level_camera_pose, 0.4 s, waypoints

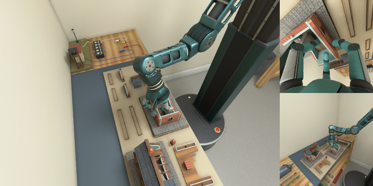R 50 599 387, -2 99 17, -74 -13 66, 40, tips 0 -28 152, 24 14 152, -24 14 152. Base. Camera 705, -3 80 60, 100 4 0
R513650347498599517426487566040t500500500i500500500m500500500 B500500500

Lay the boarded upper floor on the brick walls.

R515641341495599510429490570050t500494500i505502500m495502500
